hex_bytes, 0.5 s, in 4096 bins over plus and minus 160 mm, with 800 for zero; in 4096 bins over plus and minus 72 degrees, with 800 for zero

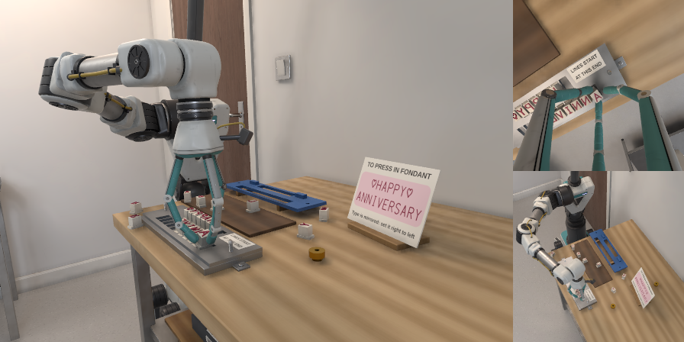R -100 225 599, 1 100 -1, -45 0 -89, 24, tips 0 -19 199, 15 9 198, -16 10 200. Camera 268, -1 19 98, 100 4 0

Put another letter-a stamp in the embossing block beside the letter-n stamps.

8078027C6800800800DFF80080080080A8098107F480B7FD
